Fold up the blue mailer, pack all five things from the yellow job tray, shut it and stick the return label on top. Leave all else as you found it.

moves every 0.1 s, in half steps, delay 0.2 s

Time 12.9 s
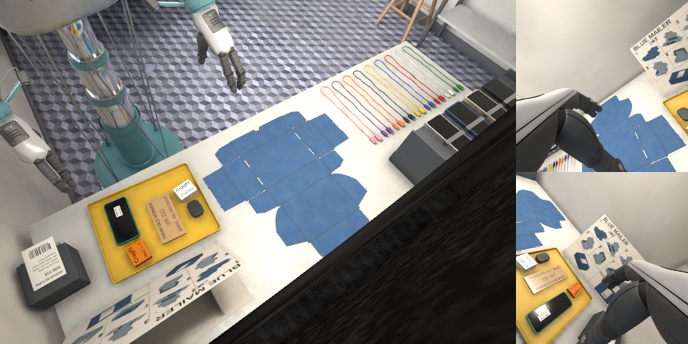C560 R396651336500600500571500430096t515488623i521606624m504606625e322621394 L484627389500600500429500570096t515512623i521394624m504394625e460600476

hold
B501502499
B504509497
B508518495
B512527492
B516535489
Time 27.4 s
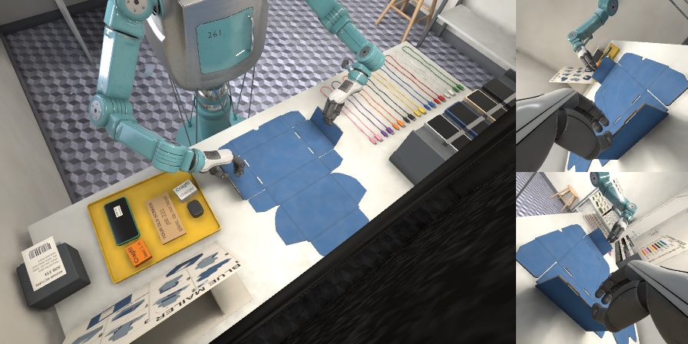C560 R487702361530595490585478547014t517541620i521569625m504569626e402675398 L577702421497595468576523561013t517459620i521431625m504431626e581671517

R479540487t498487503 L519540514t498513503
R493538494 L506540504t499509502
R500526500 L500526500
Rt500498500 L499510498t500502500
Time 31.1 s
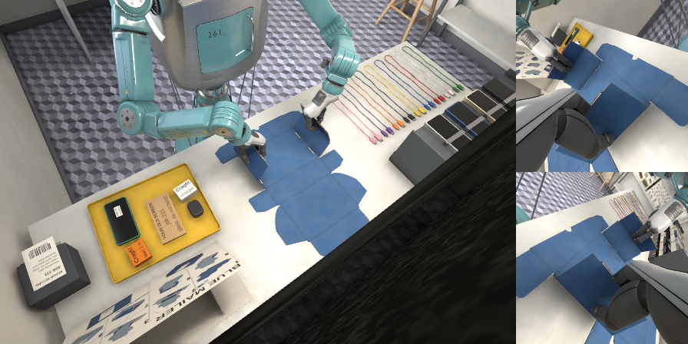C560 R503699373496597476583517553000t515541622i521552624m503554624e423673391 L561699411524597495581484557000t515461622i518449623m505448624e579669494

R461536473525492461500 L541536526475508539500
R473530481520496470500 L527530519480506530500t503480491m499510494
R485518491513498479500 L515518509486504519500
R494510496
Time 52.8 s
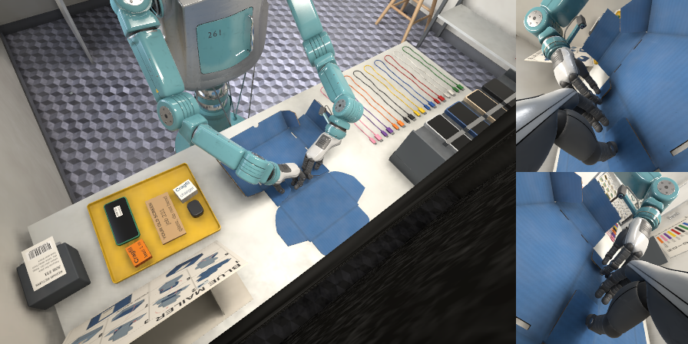C560 R535713360519597488587489547028t515526624i521569625m504569625e452671396 L558713377505597478572512569027t515473624i521430626m504430626e563672472

R486484488t500499500 L515486509t500502501
Rt500498500 L506496504t500502500
hold
Rt499499500
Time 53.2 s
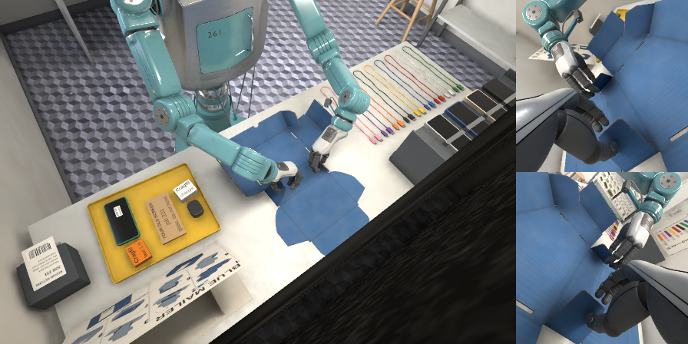C560 R532708357515598485588494547029t516526624i521569625m504569625e450670394 L561708379509598481571507570029t515475625i521430626m504430626e565671472

hold
hold
R480496498490494513500 L506496515509506490500t500496500i500506500m500506500
R460490497483488527500 L512492530517510478500
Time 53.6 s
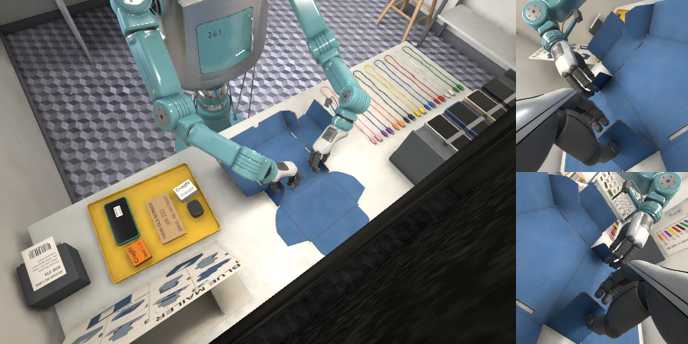C560 R532708357515598486588494547030t515524624i521569625m504569625e450670394 L562708380509598481571507570030t515476624i521430626m504430626e565671472

R449488502480486530500 L513490531519510477500t500496500i500506499m500506499
R448492515483486527500e465500484 L509492527516510480500t500496500i500506499m500506499
R447500539492490512500e445518497 L508494520512508486500t500496500i500505500m500505500
R457506563504494498500e442536516 L506494515509506490500t500496500m500505500
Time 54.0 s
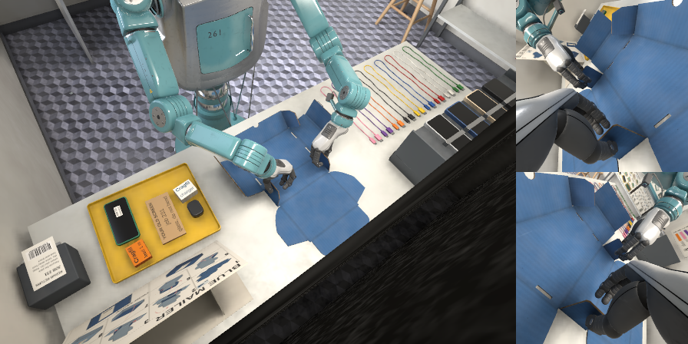C560 R523706357500597475584514553030t515524624i521569625m504569625e446669391 L564707385521597491575490565019t515472624i521437625m504437625e568668472

R492512586511498495500 L505496511506504493500t500496500i500504500m500505500
R530516594513500499500 L504498509504502494500t500496500i500505500m500505500
R555518596514498503500e531512524 Lt500496500i500505500m500505500
R557522595512498504500e529498507 L501500502502500499500t500496500i500505500m500505500
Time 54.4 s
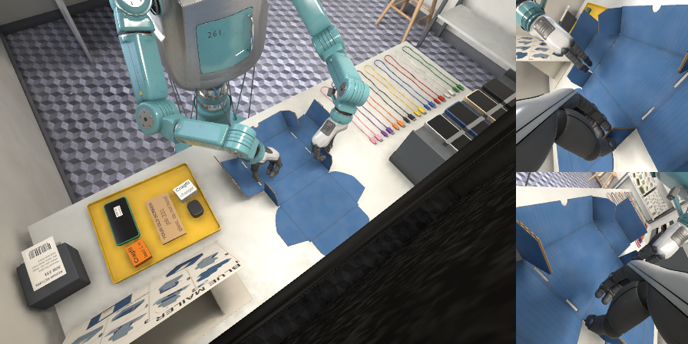C560 R518708371500597477581513557030t515524624i521569625m504569625e440676396 L565706388527596495577481562009t515467624i521443625m504444625e569667472

R545530587510500502500e518498506 Lt500496500i500505500
R530538577507500501500e511512517 Lt500499500i500501500m500501500
R516540550 Lt501489496i499507497m500503498
R506536526 Lt502478491i499513494m500507496
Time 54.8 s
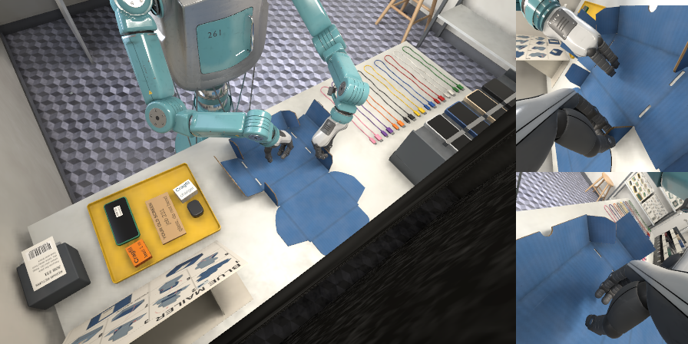C560 R528713391498599484581511558030t515524624i521569625m504569625e444677399 L566705389528596496576480561001t515464625i521448626m504448626e569667472

R501522508 L497498503t503471487i499517491m501509495
R497520503i500505502 L493496509499500498500t503473488m501509495
Ri501507503 L491496515497500497500t503472487i499518491m501511494
R493518499500500504500i501509503 L488494518t504473487
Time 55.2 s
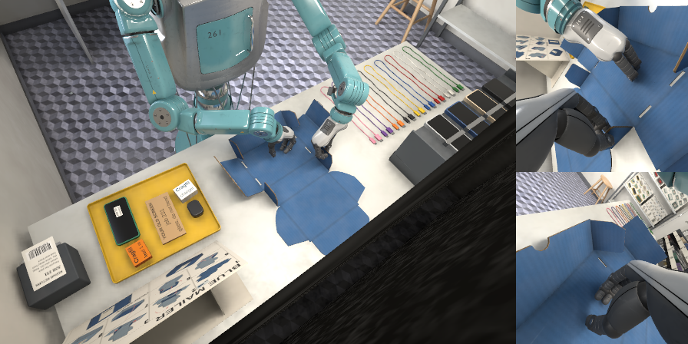C560 R530717396499599485581509558027t515524624i521563623m504568625e445679401 L565705389528596496576480561000t515461624i520449625m504448625e570667473

Ri501511504m500502501 L485496521497500499500
Ri501513504 L482498525497500497500
Ri501514503 L479502528497500497500
Ri501515503 L475510530497500499500
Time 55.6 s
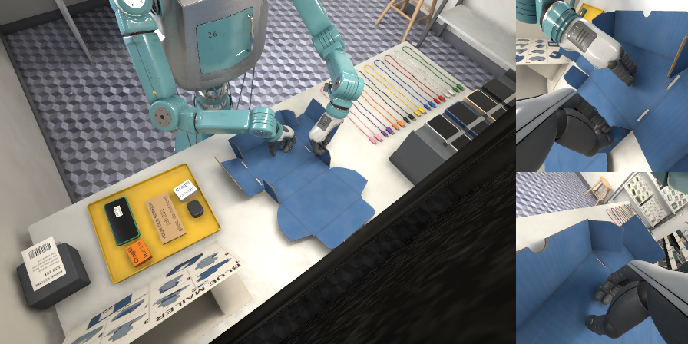C560 R530717397499599486581509558027t515524624i521563624m504569625e445679401 L563704393530595493576480562000t515461624i520448625m504449625e571670478

Ri500516503 L476516531499500498500m500509496
Ri500516503 L476524531499500498500
Ri499517502 L478534531499500498500
Ri499518502m500499499 L482540529
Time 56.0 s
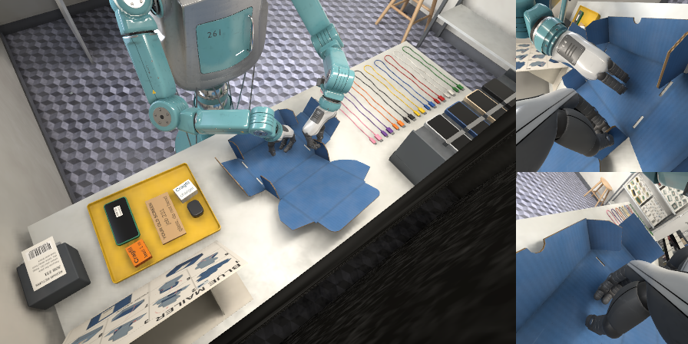C560 R530717397499599486581509559028t515524624i522564625m504570626e445679401 L559705398533594489576481563000t514461624i520449625m504450624e571674484

Ri499518502 L485546526502500499500
Ri500518503 L490548522499500498500
Ri500519502 L496546517
Ri500520502 L502540510
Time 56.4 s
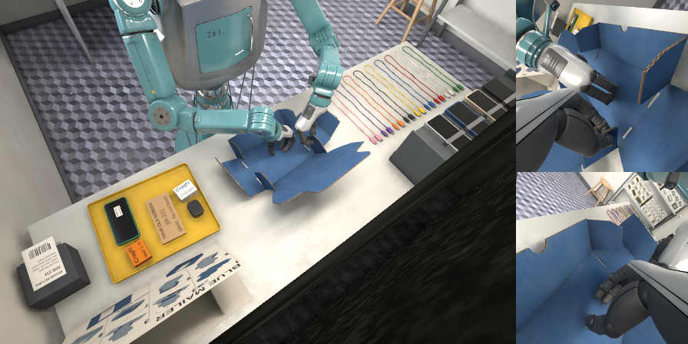C560 R529717397499599486581509559028t515525624i521566624m504569625e445679401 L554709403535593486575481563000t515462624i519450625m503451623e569678490

Ri500520502 L504536505502498499500
Rm500501501 L507530501
Ri500519502
R501522497i501519502
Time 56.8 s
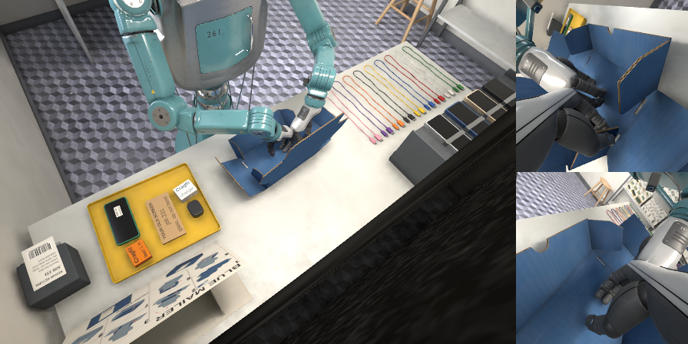C560 R529717396499599486581509559029t515524624i521568625m504569625e444679401 L553714405536592484575482563000t517462624i520450625m503451623e569680493

hold
L506516500
Ri501520503
R497508497497500508500t500504501i501502502m500495500
R487486495491500510500i501498501
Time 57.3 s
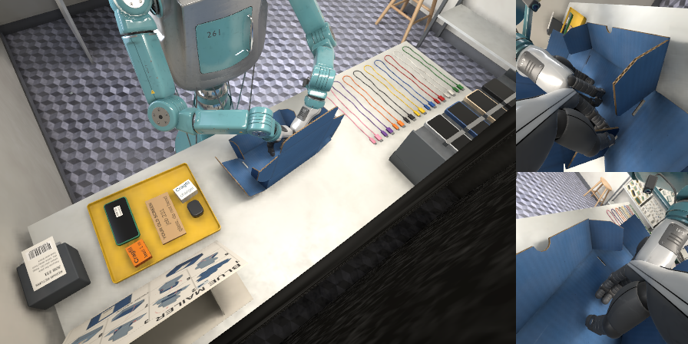C560 R529717396500599486581508559030t515524624i521568625m504570626e444679401 L553714406535592485575482564000t517462624i520450625m503451623e569680494

R476456495484500513500t500504500i501495499
R466418492478500516500t501505499i500491498m500497499
R454410493475500519500t500501500i500497500m500499500 L503510501502500499500
R439420493473502524500
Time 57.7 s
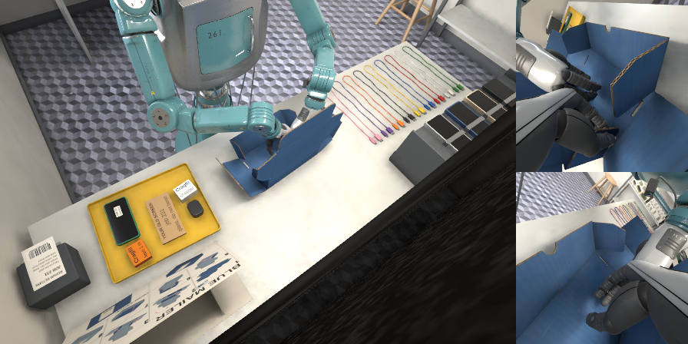C560 R526710395494597478580518558022t515529625i522566626m504565626e444676397 L553715405536592485575481563000t517462624i520449625m503451623e569680494

R421438492474504530500t500499500i500501500e488462462
R407460491473506535500e475450450
R400478489471508536500e465438443
R400488488471508536500e464434444
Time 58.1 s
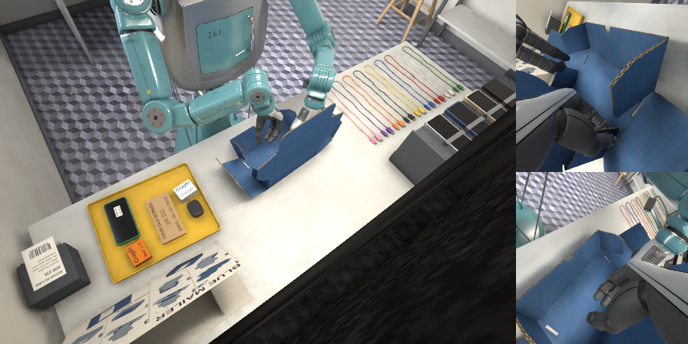C560 R511694394477589461575542551020t515529624i521564625m504564626e441668389 L553715405536592485575481563000t517462624i520449625m503451623e568680494

R416498485478508531500e468442455
R441514483488506522500e473458470 Lt501472487
R468520485495504513500e480476484
R488512492
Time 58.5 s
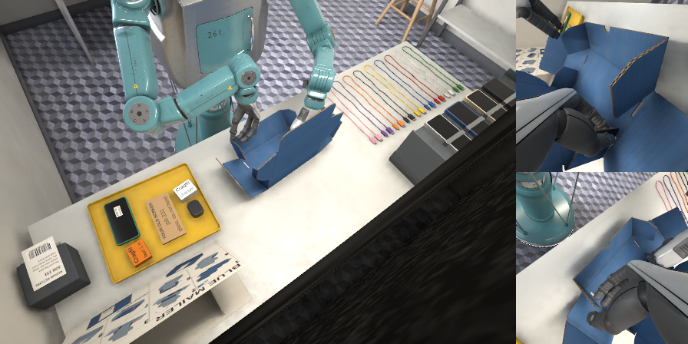C560 R491692391457573447566566537020t515529624i521564625m504564626e434657379 L553715405536592485575481563000t517462624i520449625m503451623e568680494

hold
hold
hold
hold
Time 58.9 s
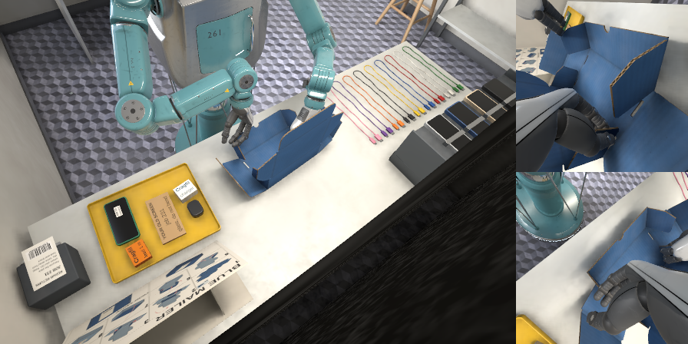C560 R489694389453571447564569536020t515529624i521564625m504564626e433655379 L553715405536592485575481563000t517462624i520449625m503451623e568680494

R501502497
hold
hold
R502500499
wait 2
R505514496e500492496 L504512500
R510526492e501486493
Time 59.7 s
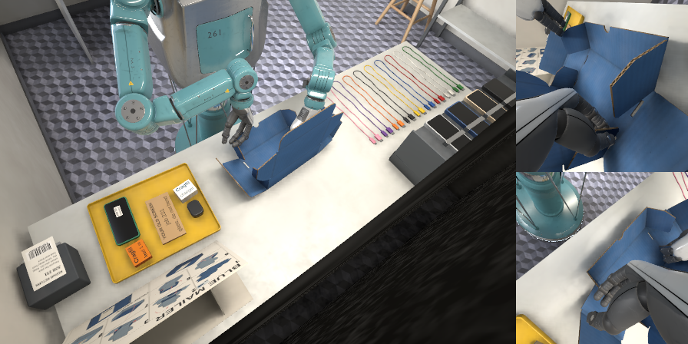C560 R489694389453571447564569536020t515529624i521564625m504564626e433655379 L553715405536592485575481563000t517462624i520449625m503451623e568680494

R512522486e503482492 L504514500
R513512484m500506502e508482492 L503516501
R516508480501500502500i500505501m500508502e512480493
R521508476500500504500i500507502m500509503e517484495 L504518500
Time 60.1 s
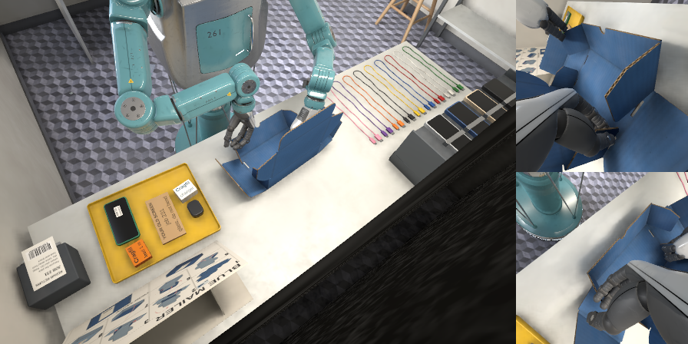C560 R491697387453571447564569535015t515529624i521559624m504559623e434652377 L553715405536592484575481563000t517462624i520450625m503452623e568680494

R525510472500500504500i500508502m500510503
R527514471502500504500i500509503m500509503
R526520470502500504500i501510503m500509503
R525524470500500504500i501511503
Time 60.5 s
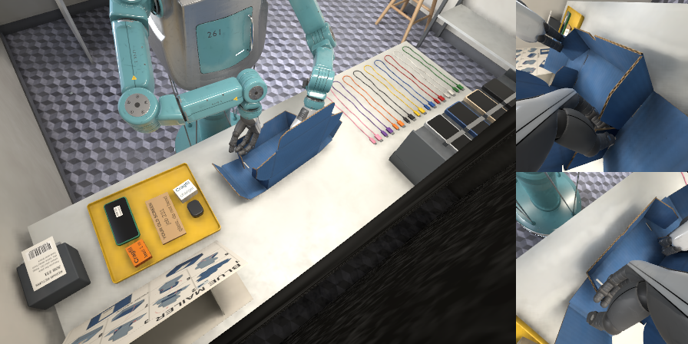C560 R496697382452569447562570535017t515529624i521560624m504563625e438649377 L553715405536592484575481563000t517462624i520450625m503452623e568680494

R522528474500500504500
R519528477500500504500i501512502
R516524480i501514502m500498499
R512524482499498503500i501518503m500495498
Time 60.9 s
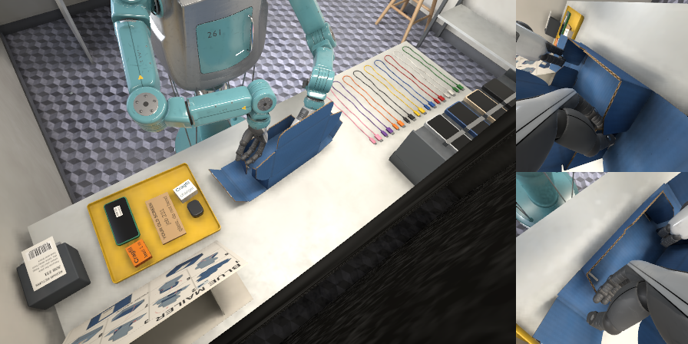C560 R500701376449568447561572535019t515529624i521557624m504570627e443649378 L553715405536592484575481563000t517462624i520449625m503452623e568680494

R510522487502498504500i501519504
R510518492503500503500i501521504m500497499
R510520494i501523505 Lt500472487
R511522495i501525505m499501501
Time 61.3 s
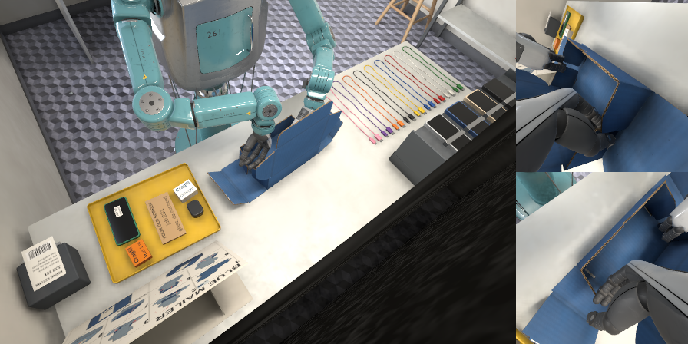C560 R502703374448568447559573535016t515529624i521556623m505563624e445649378 L553715405536592484575481563000t517462624i520449625m503452623e568680494

R513520499i501526505m499503502
R515520505i502528504m499506503
R510518504i502530504m499508503
R505518502i502531504m499509504
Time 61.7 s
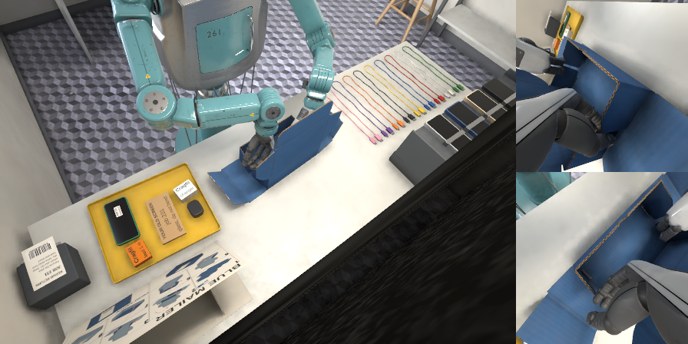C560 R505703374449568448559572535014t515529624i521557624m504559623e448650379 L553715405536592484575481563000t516462624i519450625m503452623e568680494

Ri502533503m499510504
Ri502534503m499511504
Ri502535503m499512504
Ri502536502m499513504 L504510500t500485495i500509496m501503499
Ri502537502m499514504 L504506500t501500500i500501500m500501500
Ri503538502m499514504 L504504498t500501500i500499500m500499500
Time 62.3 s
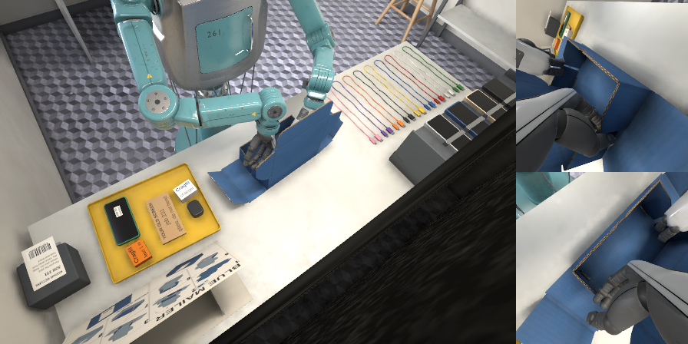C560 R505703374448567447559573535015t515529624i521558624m504560624e448649379 L553715405536592484575481563000t516462624i519449625m503452623e568680494

Ri503538502m499514504 Lt500501500i500498500m500498500
Ri503539501m498515504 L503494497t500500499i500497500m500497500
Ri503539501m498515504 L504474498t500501499i500497500m499497500
Ri503539501m498516504 L499442503503498501500t499508499i500490500m499489500
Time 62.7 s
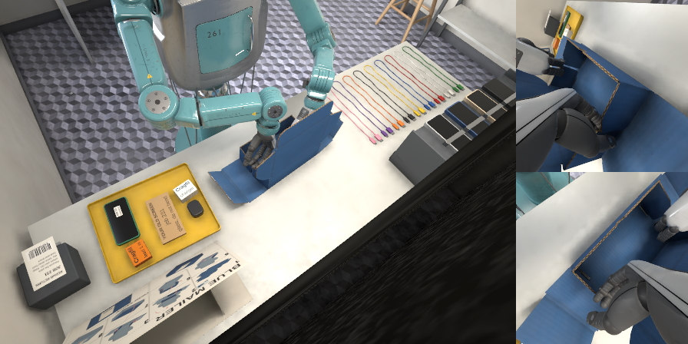C560 R505702374448568447559573535016t515529624i521560624m504561624e448649379 L553715406536592485575480563001t516465625i519448625m503450623e569680493

Ri503539501 L493410509506492500500t499508500i501490500m500488501
Ri503539501m499517505 L493398514507492506500t499505501m501491502
L497410519503500518500t500500501
Rm499518505 L504438516500504520500m501498501
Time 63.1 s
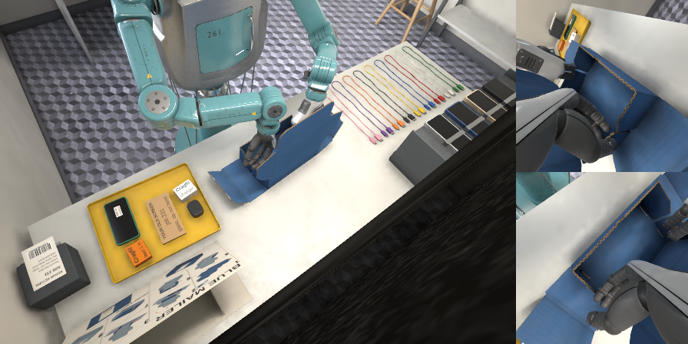C560 R505702374448567447559573535017t515529624i521561625m504562624e448649379 L552701408536592488573479565018t515472624i520438625m503438624e572676489

L505472507i501499501
L504496498502500504500
Rm498518504
Rm498519504
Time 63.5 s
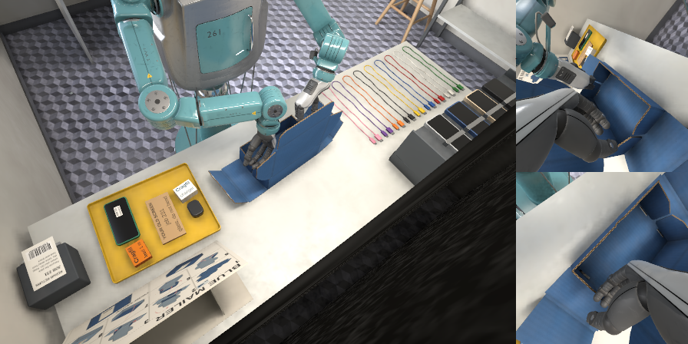C560 R505702374448567447559573535018t515529624i521561625m504562625e448649379 L552690411527595488576487564020t516471625i521436625m504436625e574674489

hold
Rm498519505
Ri502538500m498519505
Rm498520505 L506506493
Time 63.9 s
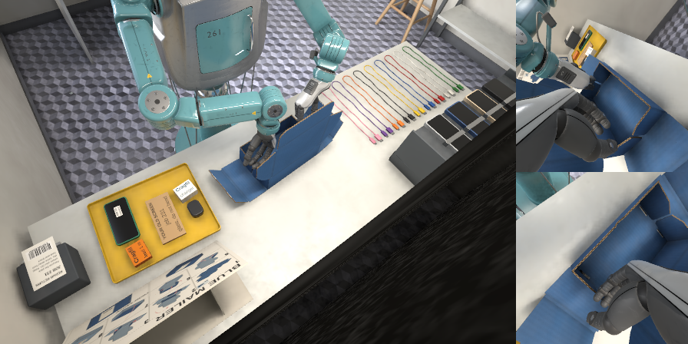C560 R505702374449568447559573535018t515529624i521562625m504563624e448649379 L552690411527596488575487564020t516471625i521436626m504436625e574674489

hold
Ri503537500
Rm498520505
hold
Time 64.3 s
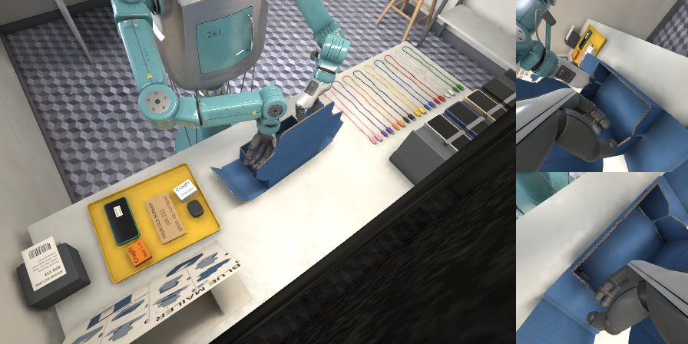C560 R505702374449568447560572535020t515529624i521563625m504564625e448649379 L552690410527596488575487564020t516471625i521436626m504436625e574674489

hold
Ri504536500 L512490508497500508500
Rm498520505 L530474525493500520500
L555476549483494533500
L577496572472484542500e505524638
Ri504536500m497521505 L592512585465478547500e483528663
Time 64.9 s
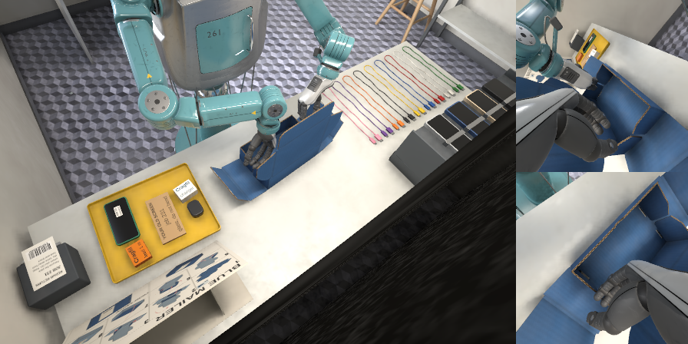C560 R505702374449568447560572535020t515529624i521564625m504564625e448649379 L555687414518597484576496565020t516471625i521436626m504436625e577674498

L597518588463476548500e461524652
R498530501502500504500 L590538571464480543500e444528610
L573574546463486535500
R497530497 L552592520467492525500
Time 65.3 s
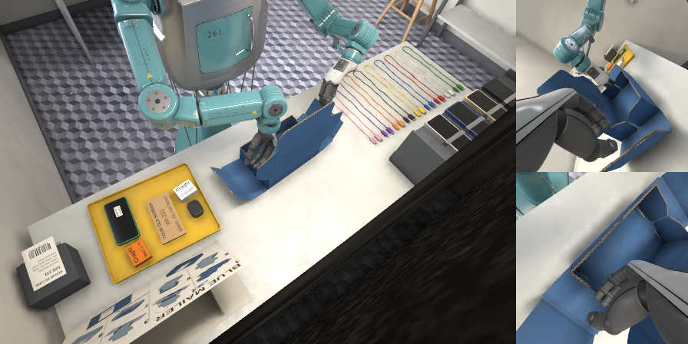C560 R506702375449568447560572535021t515529624i521565625m504564626e448649379 L572688431491592461560537571020t516471625i521436626m504436625e570680528

Ri505534500 L531586502476498514500
Rm497520504 L513558495485500506500
L504528494
hold
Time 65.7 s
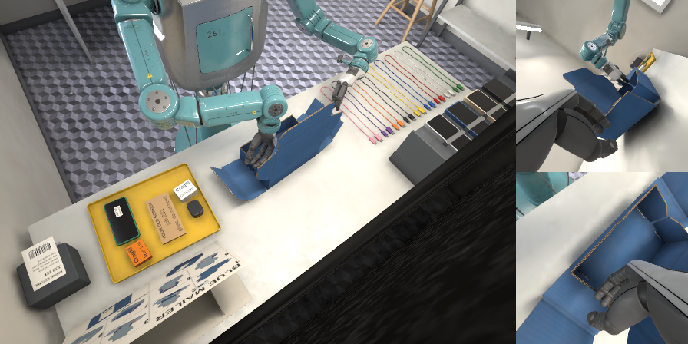C560 R506701375449568447560572536021t515529624i521565626m504564626e448649379 L581703434478578442550560562020t516471625i521436626m504436625e560686528

Ri505533500
hold
L499502492t500502500i500498500m500498500
Rm497520503 L488498477500504500500t500508500i500492500m500492500
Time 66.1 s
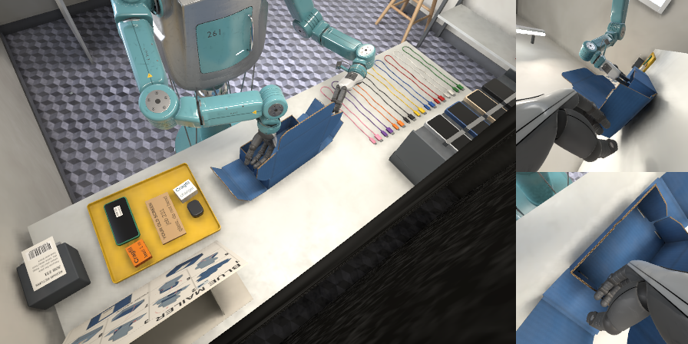C560 R506701375449568447560572536021t515529624i521565626m504564626e448649379 L581705434479577440550561562020t516471625i521436626m504436625e560686528

Ri505532500 L478494464497508499500t500513500i500487500m500487500
L474490459494512500500t500512500i500488500m500488500
Rm498519504 L474490459490512502500
L474492459487512505500
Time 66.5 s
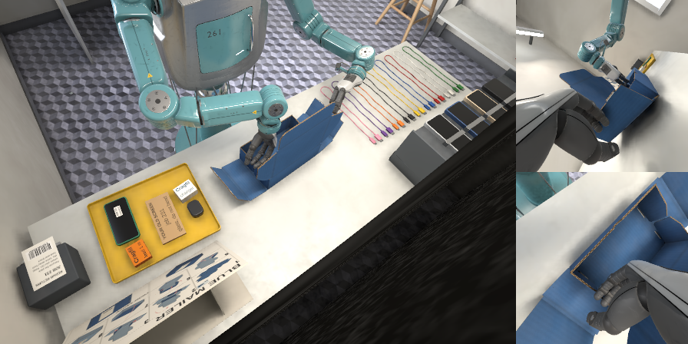C560 R506701375449568447560572536021t515529624i521565626m504564625e448649379 L578704429477577440552562559039t515480625i521426626m504426625e560687523

Ri504531500 L471500462488512507500m500498500
Ri504531501 L472512468488508507500
L472522475488504507500
L474526480489502509500
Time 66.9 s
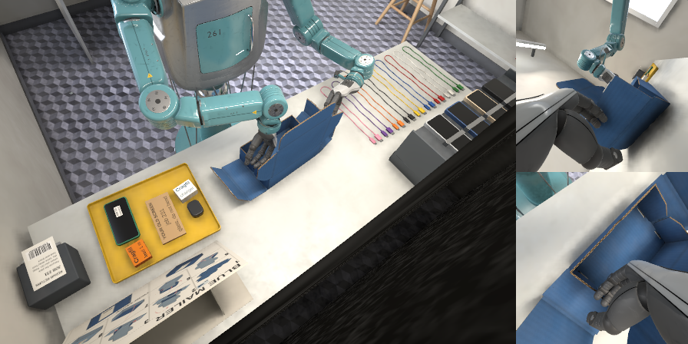C560 R506701375449568447560572536021t515529624i521565625m504564625e448649379 L571702422469570436555568548049t515485625i521421626m504420625e559688516

Ri504530500m498519505 L477522481492504508500m500501500
Ri504530500 L482502482497506503500
L485482480499508498500i500500499
L483472475500512496500
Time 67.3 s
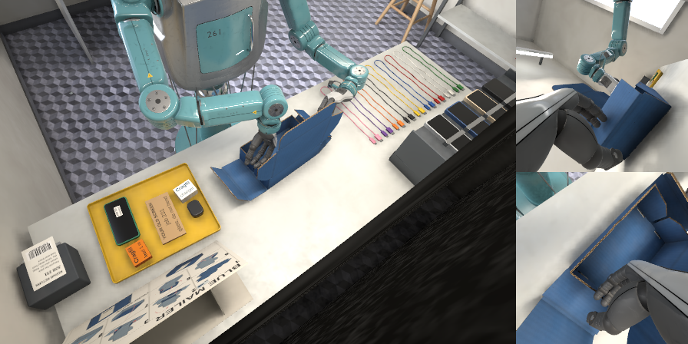C560 R506701375449568447560572536021t515529624i521565626m504565625e448649379 L566705418463563432552575541050t515485625i521420626m504420625e555690512

Ri504530501m497518505 L477476471500516496500
L473482466500518494500
Ri504529501 L472490464500520494500
L472498464500520494500
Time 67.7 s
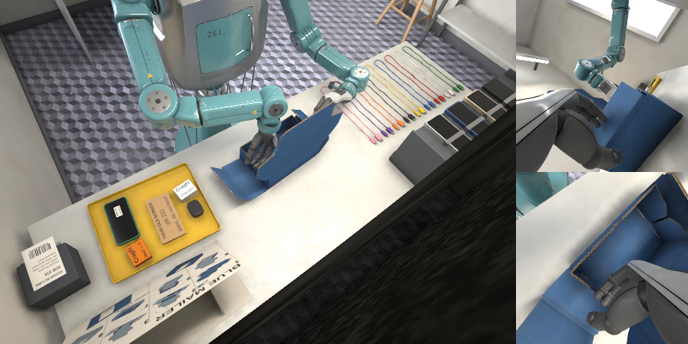C560 R506701375449568447560572536021t515529624i521565626m504564625e448649379 L561700414459564435558574536049t515486625i521421625m504421625e558689507

L476502469500516496500i501499501
L485502480501510497500
hold
Ri503528500 L500504496t499500499i500501500
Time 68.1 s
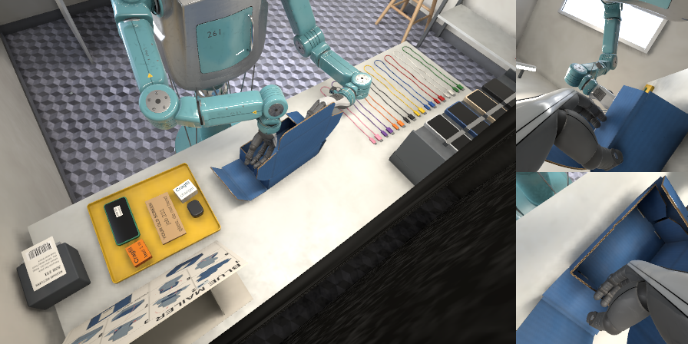C560 R506701375449568447560572536021t515529624i521565626m504564626e448649379 L555699408453565440565571528051t516486625i521419625m504421625e560687499

Li500502500
hold
Rm497519504 Li500501500m500501500
L499506492507496491500i500505500m500505500
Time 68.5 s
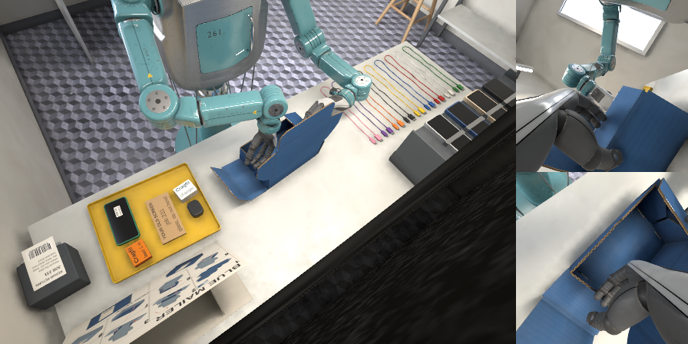C560 R506702375449568447560572536020t515529624i521565625m504564626e448649379 L555699408453566441565571527051t515486624i521420626m504421625e560687499

Ri504528502 L496510484519492477500
L493514479529488466500t500500501i500505500m500505500
L495514478531486461500i500506500m500505500
L499514481531486461500i500506500m500505500
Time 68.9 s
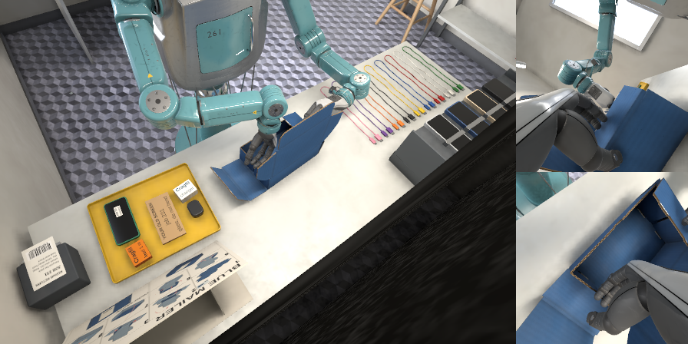C560 R506702375449568447560572536020t515529624i521565625m504564626e448649379 L554700406463575445571561535047t515486624i521423626m504425625e561686500

L499516483530488462500i500506500m500505500
Ri504527501 L503518486525486470500i500500499m500505500
L507520491520484481500m500505500
Rm498519504 L509524496514486492500t500498500i499502500m500501500
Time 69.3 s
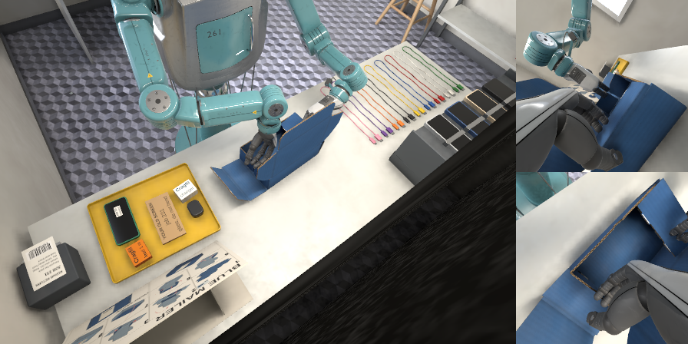C560 R506702375449568447560572536021t515529624i521565626m504564626e448649379 L555703404491592461579530553042t515487625i522428626m504432625e565683498

L510526498510494498500t501492499i499506500m500503499
L512530502506500504500
L514536503t500494499i500505499
L514542503507500506500
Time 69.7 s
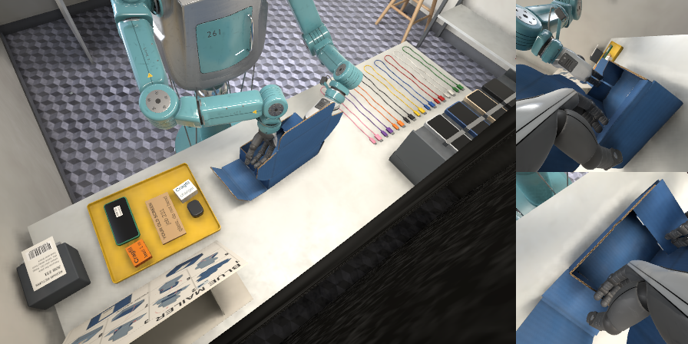C560 R506701375450569447560572536021t515529624i521565626m504565626e448649379 L555705403498595468577522560037t515482624i521429626m504431625e566683497

Ri504526501m498518503 L515546505507500506500
R494532496 L515550505508500503500
L515554505512500502500
Ri504525502m498517504 L515556505
